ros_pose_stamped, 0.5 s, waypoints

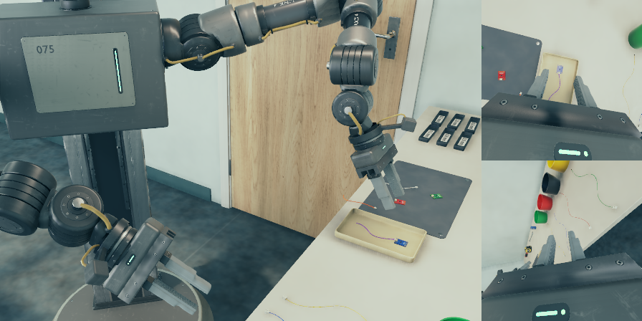R 659 179 139, 38 76 -52, 24 -62 -74, 26. L 426 611 106, 38 36 -85, 71 -71 2, 50. Camera 1181 144 645, -86 17 -48, 19 98 0
right_pose: {position: {x: 0.6585, y: 0.1788, z: 0.1385}, orientation: {x: -0.871, y: -0.023, z: -0.231, w: 0.433}}
right_gripper: {position: 0.0259}
left_pose: {position: {x: 0.4264, y: 0.6111, z: 0.1058}, orientation: {x: -0.888, y: -0.371, z: -0.254, w: 0.096}}
left_gripper: {position: 0.0496}

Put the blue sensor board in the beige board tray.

right_pose: {position: {x: 0.6585, y: 0.1790, z: 0.1385}, orientation: {x: -0.871, y: -0.023, z: -0.231, w: 0.433}}
left_pose: {position: {x: 0.4150, y: 0.5999, z: 0.1408}, orientation: {x: -0.843, y: -0.355, z: -0.376, w: 0.147}}
